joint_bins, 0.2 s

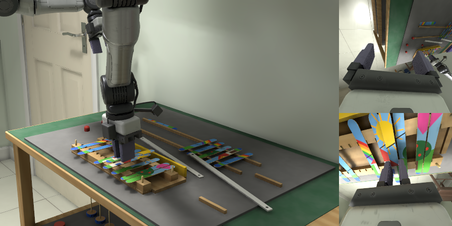R joints -13 58 -70 103 -1 -42 64, 73 -332 65, 9 3 -100, 27 -96 0, 17. L joints -33 24 14 122 50 -85 15, 222 330 235, 10 -38 -92, 22 -89 40, 94. Torso joints 658. Base. Camera -268 -1322 492, 41 87 -29, 91 -42 1

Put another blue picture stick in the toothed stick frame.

125 125 131 122 119 135 133 40 128 128 128 128 128 128 128 255 128 128 128 128
